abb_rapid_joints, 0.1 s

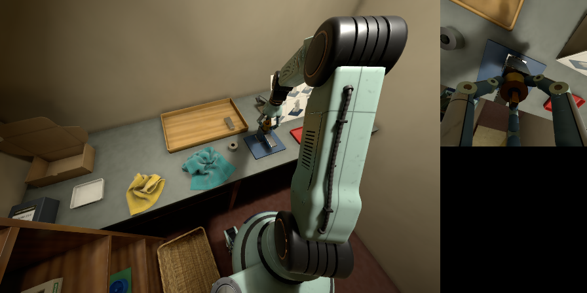R joints 24 33 97 3 45 67, 472 -216 956, 0 0 -100, -6 -100 0, 41, tips 0 -28 146, 25 15 146, -24 14 146. Torso joints 304. Base. Head -18 56. Camera 38 188 1544, 53 -17 -83, -31 -95 0
MoveAbsJ [24.1,32.6,96.8,3.0,45.1,67.1], vmax, fine, tool0;
g_MoveTo 40.5;
Set_thumb [0.0,-27.8,146.0];
Set_index [24.9,14.8,145.8];
Set_middle [-24.3,14.1,146.4];
Set_torso [304.0];
Set_base [0.0,0.0,0.0];
Set_head [-17.9,56.1];

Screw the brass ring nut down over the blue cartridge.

MoveAbsJ [24.1,32.7,96.7,3.0,45.3,95.1], vmax, fine, tool0;
g_MoveTo 25.7;
Set_thumb [0.0,-12.4,140.5];
Set_index [5.0,5.2,136.8];
Set_middle [-3.7,2.4,136.7];
Set_base [0.0,-0.1,0.0];
